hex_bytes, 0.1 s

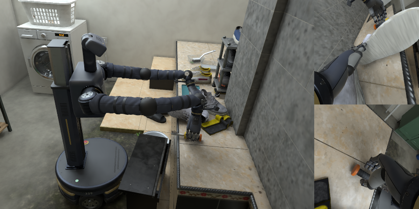R 272 852 1058, 6 94 34, -18 34 -92, 40, tips 15 19 124, 21 74 125, 4 74 126, -13 75 121, -28 77 109. L 303 851 1383, 8 98 -19, -42 21 89, 29, tips 56 -104 74, 26 -144 97, 4 -153 102, -18 -145 97, -40 -123 85. Base. Camera 1564, 3 53 85, 100 -6 0

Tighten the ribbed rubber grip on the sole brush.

80280183480080080095E800800800800800800800800800800800800800800800800800800800800800B708008008007F8810811800800800800800800800800800800800800
